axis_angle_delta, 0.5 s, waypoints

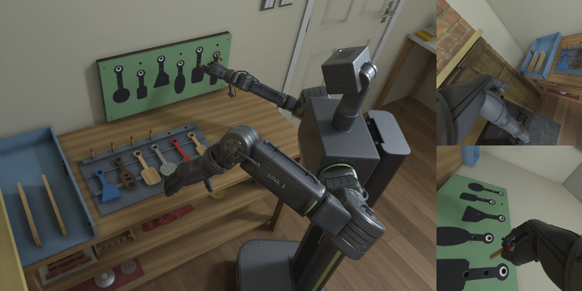R 460 -608 278, 50 -82 -30, 82 32 48, 3, tips 13 32 104, 21 48 105, 4 46 104, -9 36 47, -18 35 43. L 505 290 547, 0 0 -100, -100 0 0, 81, tips 13 10 103, 18 -89 104, 3 -90 105, -11 -90 102, -24 -88 86. Base. Camera 511 854 1276, -7 -70 -71, -99 0 10

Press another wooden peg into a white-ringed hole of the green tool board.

right position: -1.1 -4.1 2.5; rotation: -0.96 -0.27 0.04 17.8; gripper: 0.0; thumb: 0.1 1.0 -0.3; index: -0.2 -0.8 -0.3; middle: 0.1 -0.4 -0.1; ring: 0.0 0.0 0.0; little: 0.0 0.0 0.0
left position: 0.0 0.0 0.0; rotation: 0.82 -0.56 0.07 0.1
base: 0.0 0.0 0.0
